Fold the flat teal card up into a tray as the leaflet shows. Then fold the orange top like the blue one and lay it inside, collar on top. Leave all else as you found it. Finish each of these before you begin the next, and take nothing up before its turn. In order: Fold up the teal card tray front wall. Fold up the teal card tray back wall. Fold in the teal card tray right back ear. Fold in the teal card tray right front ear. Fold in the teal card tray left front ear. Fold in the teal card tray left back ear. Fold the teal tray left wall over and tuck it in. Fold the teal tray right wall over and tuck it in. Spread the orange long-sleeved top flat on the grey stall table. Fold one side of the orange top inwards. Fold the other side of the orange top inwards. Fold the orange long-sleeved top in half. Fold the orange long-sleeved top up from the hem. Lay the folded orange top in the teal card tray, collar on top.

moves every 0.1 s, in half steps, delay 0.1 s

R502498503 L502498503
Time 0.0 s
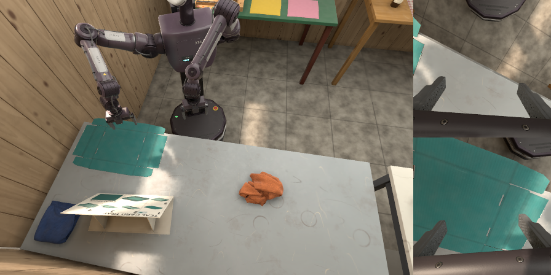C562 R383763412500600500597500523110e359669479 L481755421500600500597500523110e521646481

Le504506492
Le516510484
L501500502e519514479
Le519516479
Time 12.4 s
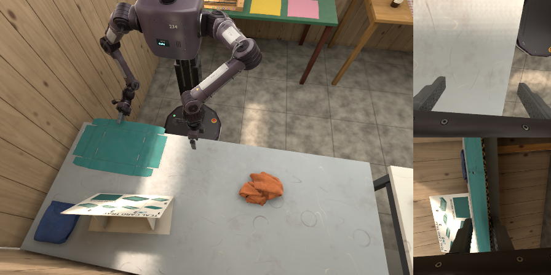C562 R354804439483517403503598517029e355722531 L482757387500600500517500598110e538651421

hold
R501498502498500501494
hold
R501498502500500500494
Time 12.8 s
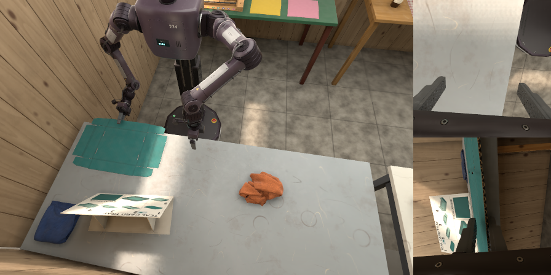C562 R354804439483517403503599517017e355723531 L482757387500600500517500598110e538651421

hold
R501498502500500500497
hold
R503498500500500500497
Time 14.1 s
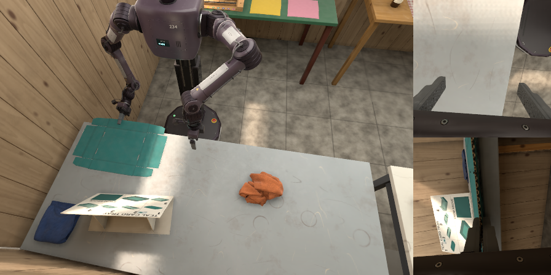C562 R354804439483517403503599516002e357723533 L482757387500600500517500598110e538651421

Re522502528
Re525502529
R501500502503502500500e527504528
Re529504526
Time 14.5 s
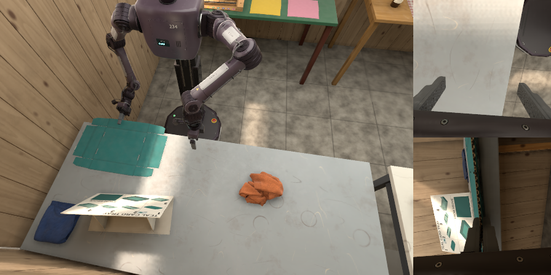C562 R354804439484516403503599516003e362724540 L482757387500600500517500598110e538651421

Re532504524
Re532504521
R501500502504502499500e527502520
R504498502513502498500e502488520
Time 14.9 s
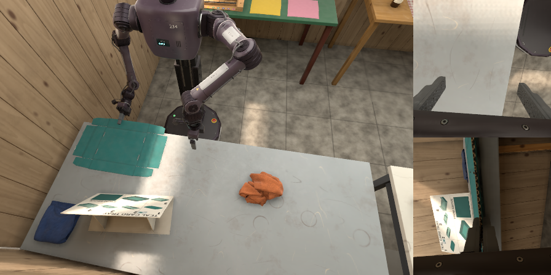C562 R354804439483517403503599517003e369725545 L482757387500600500517500598110e538651421

R509494499522500497500
R518494497527500496500
R528496495528500495500
R537496493528498495500
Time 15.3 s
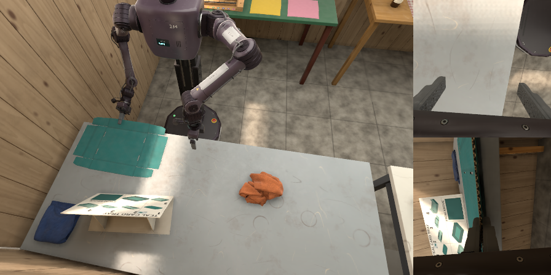C562 R356803439482530406505596529003e367720550 L482757387500600500517500598110e538651421

R543496492528498495500
R549496493528498495500
R555496491528498495500
R561496489528496495500
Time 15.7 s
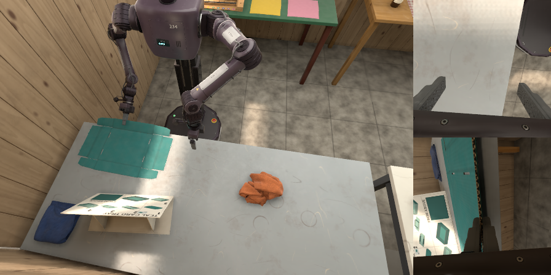C562 R365802437483548414509588547003e364717551 L482757387500600500517500598110e538651421

R564496487528496495500
R567496487528498495500
R568498486528498495500
R571498486528498495500
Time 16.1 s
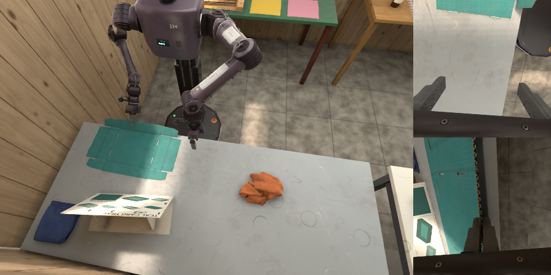C562 R378800434486564425512577563003e365719549 L482757387500600500517500598110e538651421

R571498486528498495500
R571500486527498496500
R573500485528496495500
R571500486528498495500
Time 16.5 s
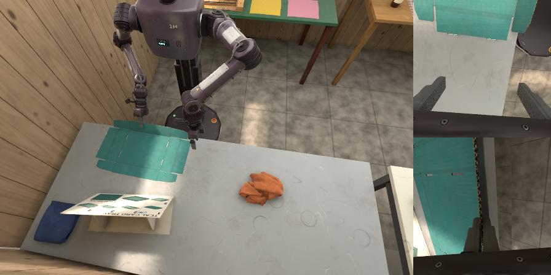C562 R394799430488578438514563576003e371727543 L482757387500600500517500598110e538651421

R568500486528498495500
R566502485528498495500
R563502485528498495500
R558504488528498495500
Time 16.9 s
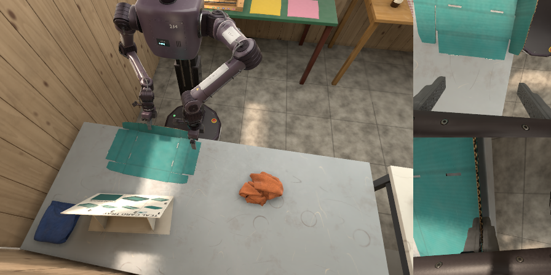C562 R409799426492589454516546587003e378735532 L482757387500600500517500598110e538651421

R554504489528498495500
R547504491529500496500
R540506491529500496500
R533506491529500496500
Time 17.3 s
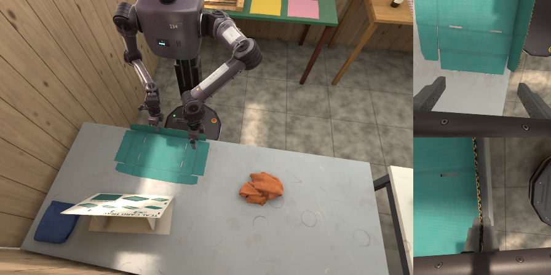C562 R421798423495596472517528595003e386740520 L483757387500600500517500598110e538651421

R524506493528500495500
R517506496527500496500
R509508496527500496500
R502508496529500496500
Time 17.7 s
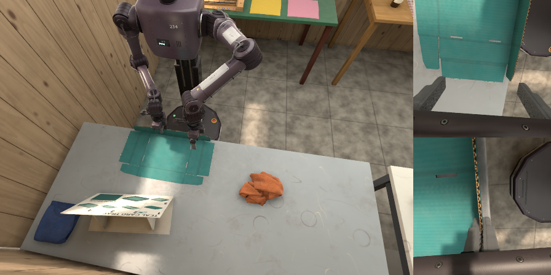C562 R427798421499600492517509598003e397742510 L483757387500600500517500598110e538651421

R500508497528500495500
R499508498527500496500
R499508498527500496500
R496508498527500496500
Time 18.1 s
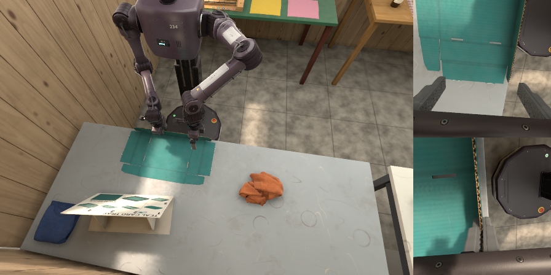C562 R427798419502599512517488598003e404742501 L483757387500600500517500598110e538651421

R496510498527500496500
R497510500527500496500
R497510500522500497500
R497508502513502498500
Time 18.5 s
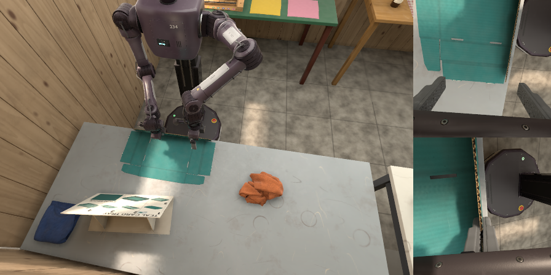C562 R427798418505595531516468593003e409740490 L483757387500600500517500598110e538651421

hold
hold
R499508506500500500540
R499508506502500499540
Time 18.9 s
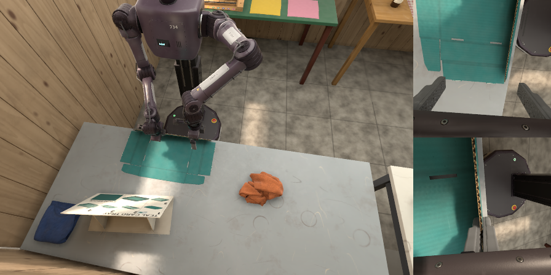C562 R427798418506593536516463592003e410739487 L483757387500600500517500598110e538650421

R498508504502500499540
R498508504500502500540
R498508504500502500540
R497502502500502500540
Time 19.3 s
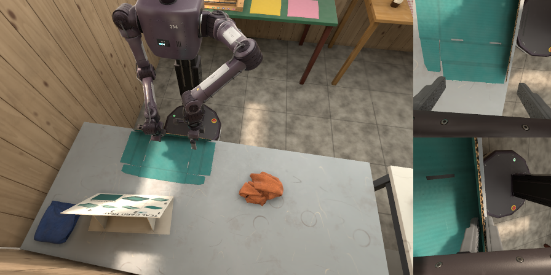C562 R427799418506593537516463591017e410739487 L483757387500600500517500598110e538651421

R497500502500500500540
R498500501500500500533
R498500501
hold
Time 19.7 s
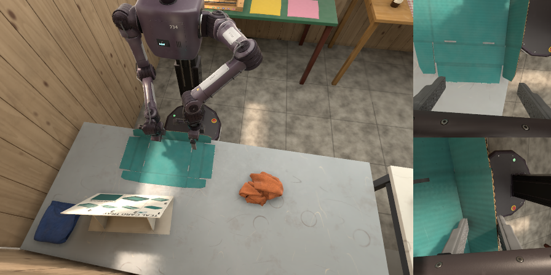C562 R427799418506593537516462591043e410739487 L483757387500600500517500598110e538650421

hold
hold
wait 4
R497500502
hold
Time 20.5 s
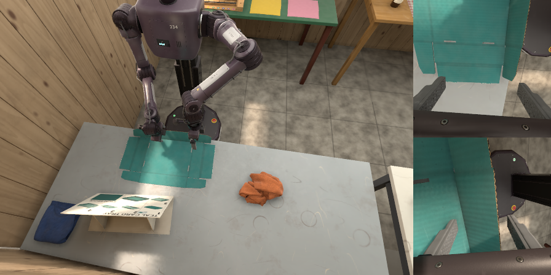C562 R427799418506593537516462591076e410739487 L483757387500600500517500598110e538650421

R498498504
R498498504
hold
R500500503500500500497 L498498501499500498497
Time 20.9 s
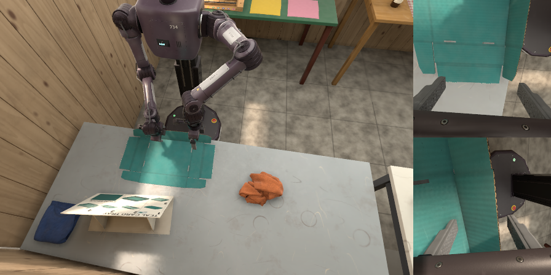C562 R427799418506593537516462591076e410739487 L483757387500600500517500598110e538650421

R497498502497500500500 L493498500499494498500
R496496501493500500500 L484498499500484500494
R494496502490498503500 L479500498500478500500
R493494505487498502497 L479502498500478500500
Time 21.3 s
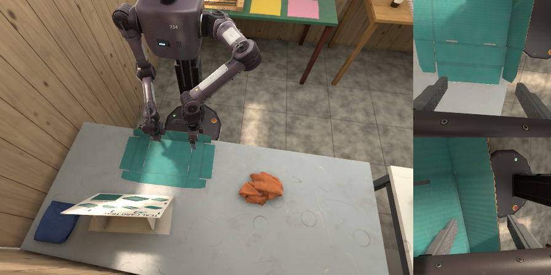C562 R426799418506594535516465592073e409739488 L481757386500600500512500599104e537651420

R495492503488498501500 L480502497500478500500
R494494502488498501500 L479502498500476500495
R494494502487500502500 L479504498500476500500
R492494503487500502496 L479506495500476500496
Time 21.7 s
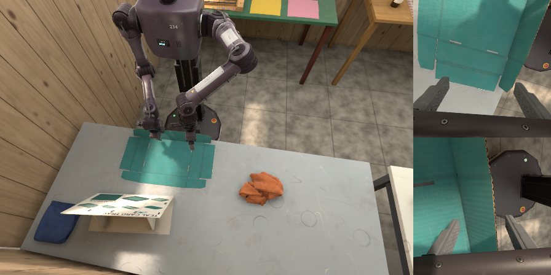C562 R425798418504597526515474595070e407741493 L477758385500600500494500600099e533653418

R494492502487498502500 L479506495497474500500
R492492503487498502500 L482508498499474498497
R494492502485498503500 L480510497500474500500
R495494503487498502496 L478510496498474501497
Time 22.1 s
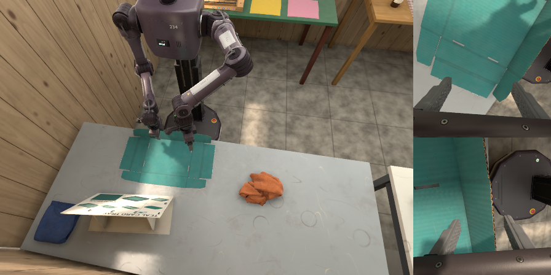C562 R424796418503599516514484598066e405742499 L473760384501600500474500597092e529656417

R494494502487498502500 L480512497500472500500
R494494502488498501500 L482514498500472500496
R496494501488498501500 L482516498500472500500
R497494502490500503500 L483516497500472500497
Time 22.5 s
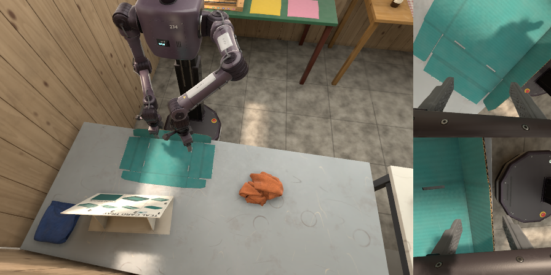C562 R423795418501600506513494599062e402742503 L468763383500600500454500589085e525660415

R497494502491500501500 L484518499498470501500
L483518497497470500496
L484520499499470498500
L484522499500470500496
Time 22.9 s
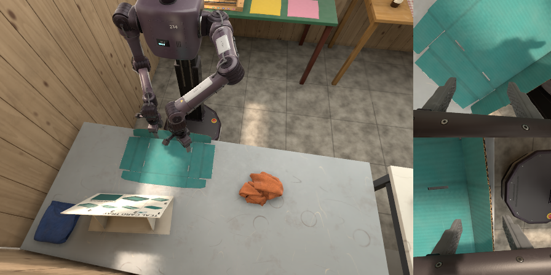C562 R422794418500600499513501599062e400742506 L464767382500600500435500576078e522664415

L486524498500472500500
L487524499500472500497
L490524500498470501500
L490526503498470501497
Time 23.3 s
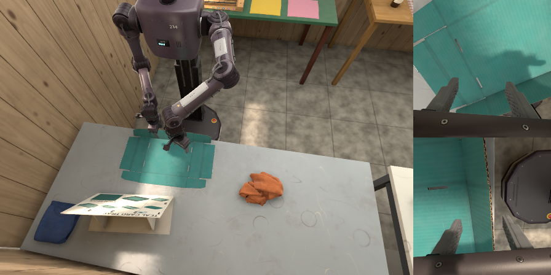C562 R422794418500600500513500599062e400742506 L461773381501600501419500559071e518670414

L491526501500472500500
L491526501500474500496
L491526501500474500500
L493526500500474500497
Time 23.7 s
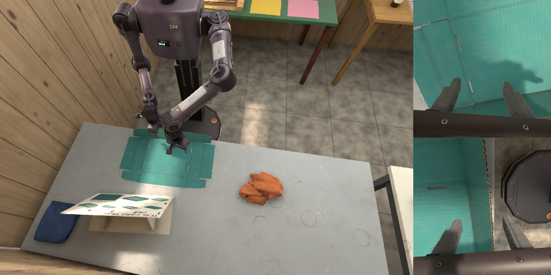C562 R422794418500600500513500599062e400742506 L459779381500600501408500540064e515675414

L494526502500474500500
L495524503497474500500
L495526503497478500500
L497528502500484500500
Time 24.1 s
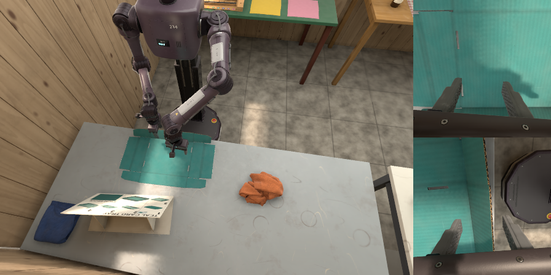C562 R422794418500600500513500599062e400742506 L457785380501600500402501520061e512680415

L498534501500492500500
L497544502
L497548502
L497550502
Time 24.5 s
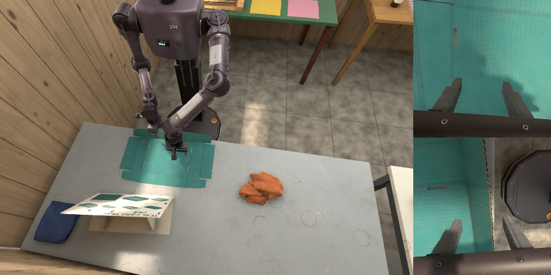C562 R422794418500600500513500599062e400742506 L457794380501600501401501513061e509686416

L500540503
L500522503
L501512502
L502510503
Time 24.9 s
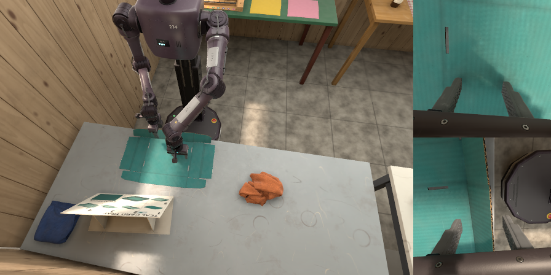C562 R422794418500600500513500599062e400742506 L456802380501600501401501513061e505691418

L501510504
L500510503
L501506502
L501506502
